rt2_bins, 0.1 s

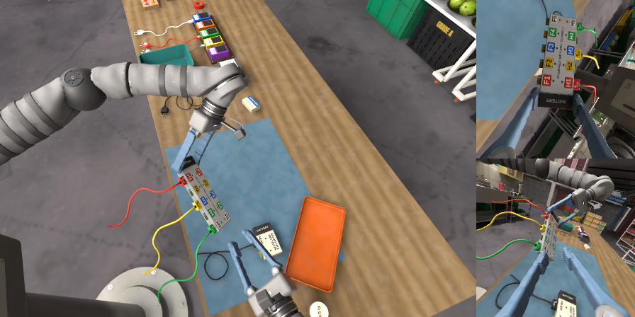R 584 -94 192, -4 98 -17, 88 12 46, 32. L 545 161 222, -65 -22 -73, -63 -37 68, 70. Camera 515 -240 871, 22 46 -86, 89 -46 -2

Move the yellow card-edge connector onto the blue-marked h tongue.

0 129 130 127 133 134 125 190 131 128 134 138 121 120 133
